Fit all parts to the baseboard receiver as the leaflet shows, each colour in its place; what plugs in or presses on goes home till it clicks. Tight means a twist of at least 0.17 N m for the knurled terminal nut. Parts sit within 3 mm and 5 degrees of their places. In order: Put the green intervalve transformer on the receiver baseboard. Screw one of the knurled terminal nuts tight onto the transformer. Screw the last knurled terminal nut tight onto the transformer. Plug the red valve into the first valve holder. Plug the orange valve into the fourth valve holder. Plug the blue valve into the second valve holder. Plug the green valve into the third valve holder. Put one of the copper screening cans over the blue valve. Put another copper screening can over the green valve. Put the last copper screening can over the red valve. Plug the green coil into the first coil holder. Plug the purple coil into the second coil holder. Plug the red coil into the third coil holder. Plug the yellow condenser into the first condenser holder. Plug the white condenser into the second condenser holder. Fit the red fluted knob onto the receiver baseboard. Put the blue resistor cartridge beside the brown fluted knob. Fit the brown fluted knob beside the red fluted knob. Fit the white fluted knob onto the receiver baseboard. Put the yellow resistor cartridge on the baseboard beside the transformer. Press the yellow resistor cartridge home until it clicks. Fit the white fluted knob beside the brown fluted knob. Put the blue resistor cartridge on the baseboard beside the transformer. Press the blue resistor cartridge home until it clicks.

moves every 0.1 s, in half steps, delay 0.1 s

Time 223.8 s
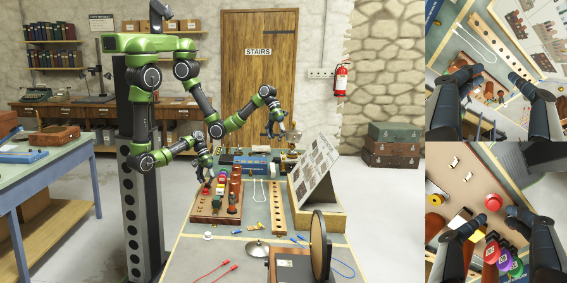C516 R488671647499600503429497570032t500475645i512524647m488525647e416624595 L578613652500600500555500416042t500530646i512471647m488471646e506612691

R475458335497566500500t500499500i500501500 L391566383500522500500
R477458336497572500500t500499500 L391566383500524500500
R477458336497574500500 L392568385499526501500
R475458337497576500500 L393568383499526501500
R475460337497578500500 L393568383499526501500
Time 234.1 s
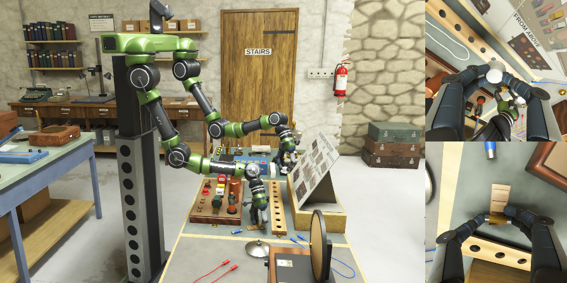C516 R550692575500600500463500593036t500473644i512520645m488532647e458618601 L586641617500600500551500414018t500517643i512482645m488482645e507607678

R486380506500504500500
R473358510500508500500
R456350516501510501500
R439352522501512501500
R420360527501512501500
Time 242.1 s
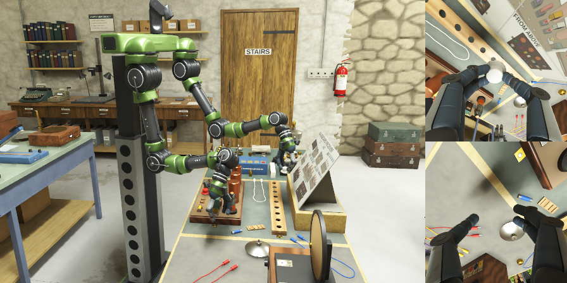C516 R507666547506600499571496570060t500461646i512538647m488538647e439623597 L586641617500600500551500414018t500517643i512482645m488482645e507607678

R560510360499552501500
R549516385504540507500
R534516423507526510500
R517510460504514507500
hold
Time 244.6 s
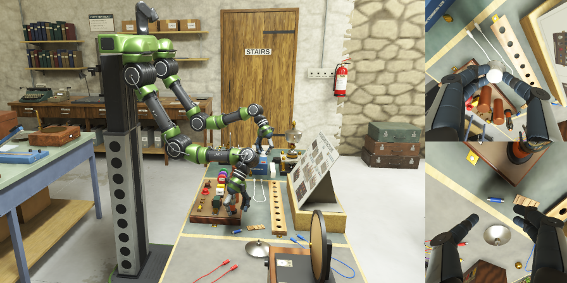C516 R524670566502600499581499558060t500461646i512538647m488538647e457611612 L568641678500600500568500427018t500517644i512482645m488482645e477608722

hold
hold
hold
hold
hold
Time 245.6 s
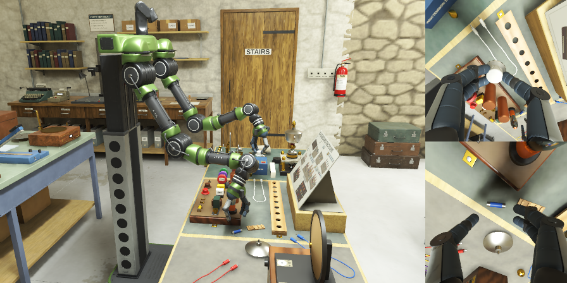C516 R524677567501600500582499557060t500461646i512538647m488538647e459610612 L562641679500600500568500427018t500517644i512482645m488482645e471611723

R496534504 L339518509501510501500
L337526511501510501500
L339534509500512503500
L343546508500512503500
L349556508500512503500
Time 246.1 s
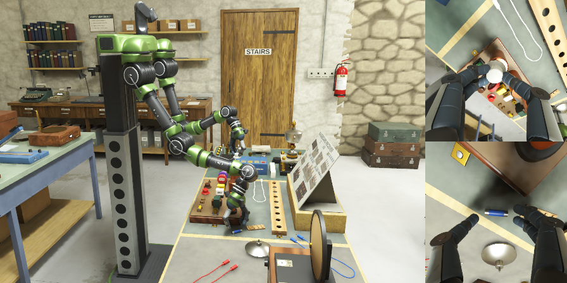C516 R523688567501600500582499557060t500461646i512538647m488538647e461609611 L528645680501600500563500422018t500517644i512482645m488482645e446622731

L354572508501512501500
L366586508501510501500
L385604508501510501500
L410614506
L441608506499506501500
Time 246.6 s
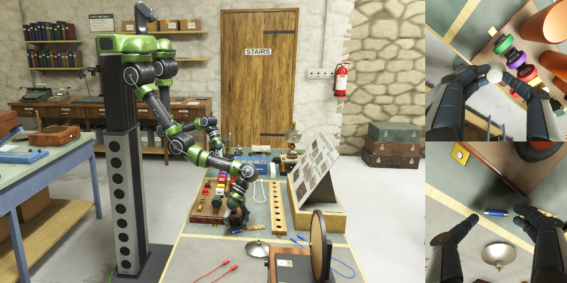C516 R523687567501600500582499557060t500461646i512538647m488538647e461609611 L500660681500600501556501417018t500517644i512482645m488482645e422624745

L466588503
L486556503
L493528501500500500500
hold
hold
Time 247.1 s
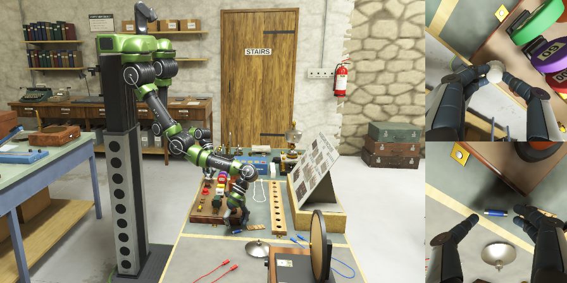C516 R524688567501600500582499557060t500461646i512538647m488538647e461608611 L492677682499600501554501416018t500517644i512482645m488482645e416623751

hold
hold
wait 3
L500508497496500501500
L501518496493500504500
L501528496493500504500
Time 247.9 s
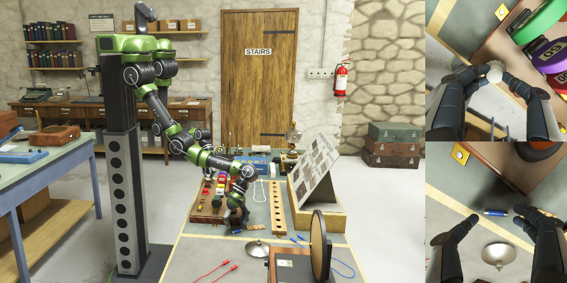C516 R523687567501600500582499557060t500461646i512538647m488538647e461608611 L492678682499600500554501416018t500517644i512482645m488482645e416623751

L501530499
L499522501
L497512500
hold
hold
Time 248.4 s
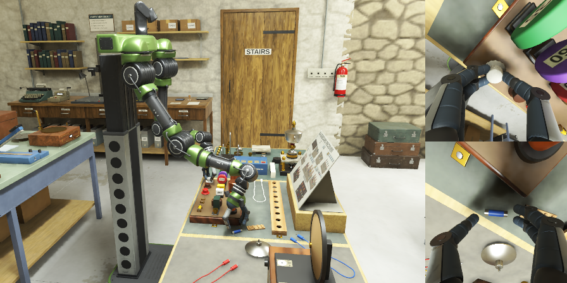C516 R523687568501600500582499557060t500461646i512538647m488538647e461608611 L492681681497600498554500416018t500517644i512482645m488482645e416624750

hold
L497520500
L497532500
L497534500t500475487i500520493m500520492
hold
hold
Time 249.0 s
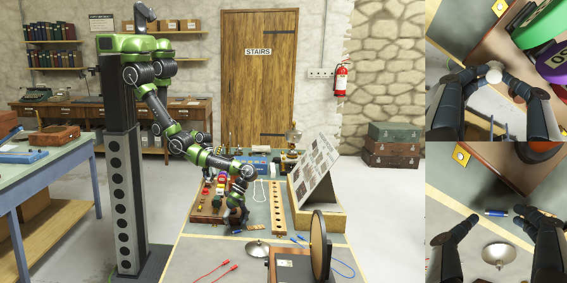C516 R523687568501600500582499557060t500461646i512538647m488538647e461608611 L493682681498600498554499416018t500516643i512480644m488481645e416623750

hold
hold
hold
L496510504
L496496504
L496494504
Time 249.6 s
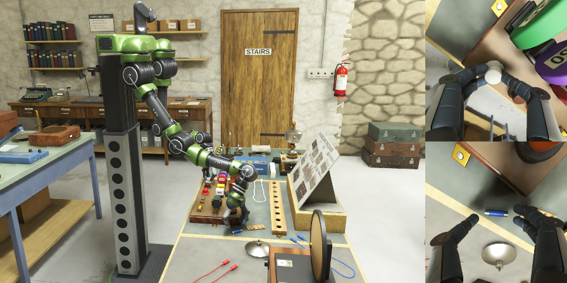C516 R523687568501600500582499557060t500461646i512538647m488538647e461608611 L493682681498600498554500416018t500515642i512479645m488480645e416624749

hold
hold
L496498501
hold
hold
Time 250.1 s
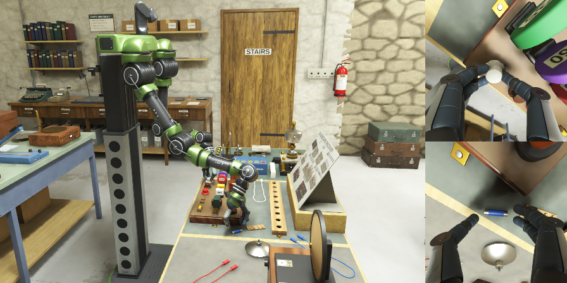C516 R523687567501600500582499557060t500461646i512538647m488538647e461609611 L493682681497600498554500416018t500516643i512481645m488481645e416624750

hold
L497496500
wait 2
R497512500 Lt500481491i500516494m500515494
R499526499t500504500i500497500m500497500 L496498501t500493498i500506499m500505499
R499534499 Lt500501500i500499500m500499500
R499532501t500503500i500497500m500497500 L497494500t500502500i500498500m500498500
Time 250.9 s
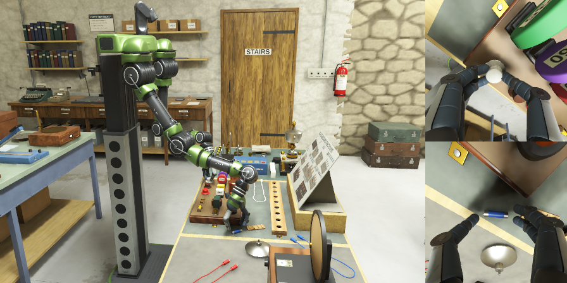C516 R524690567500600500582499557058t500462646i512537647m488537647e462608610 L492681681497600498554500416020t500517643i512480646m488481646e416624750

R499522501t500510500i500490500m500490500 L497478500t500503500i500497500m500497500
R499512501t500512500i500488500m500488500 L499464501
Rt500512500i500488500m500488500 L499466501
Rt500503499i500498499m500497499 Lt500502500i500499500m500498500
Rt500507497i500498498m500493497 Lt500504501i500498500m500498500
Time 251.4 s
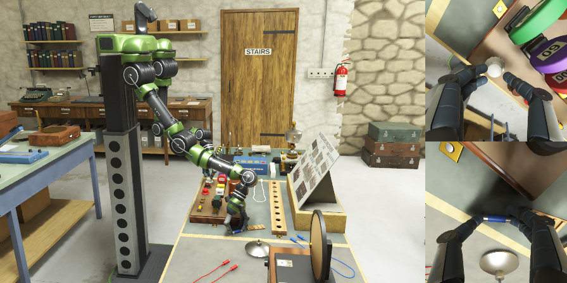C516 R524694567501600500582499557041t500470646i512526647m488530648e464606609 L492677681497600498554500416026t500520644i512477646m488478646e416624750

Rt500512496i500496498m500489497 Lt500505502m500497501
Rm500489497 Li500498501
R499496501t500512497i500494499m500486497 Lt500503501
R497476503t500512497m500485497
R497448503499498501500
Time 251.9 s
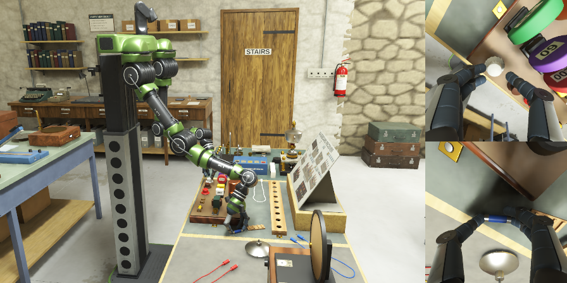C516 R524694567501600500582499557036t500473645i512520645m488531647e464606609 L492676681497600498554500416034t500526645i512475647m488475647e416624750

R493404507499490501500
R489370514500480500500
R479350527499468499500
R469342540496458496500
R455348557491448492500
